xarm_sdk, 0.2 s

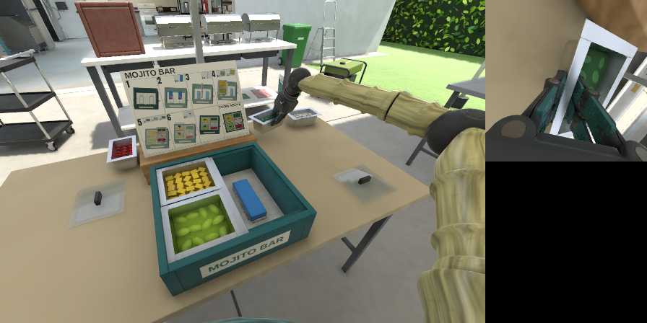R 970 -284 92, 38 23 -90, 77 46 44, 13. Base. Head -8 39. Camera 136 -12 537, 77 -11 -63, -14 -99 0
arm.set_servo_cartesian([970.2, -283.7, 92.2, 154.0, -0.1, 120.6])
arm.set_gripper_position(98)
base.move(0.0, 0.0, 0.0)
head.move(-8.0, 39.0)

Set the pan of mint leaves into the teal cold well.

arm.set_servo_cartesian([929.2, -297.8, 120.6, 154.0, -0.2, 119.6])
arm.set_gripper_position(1)
base.move(0.1, 0.0, 0.0)
head.move(-7.9, 39.0)
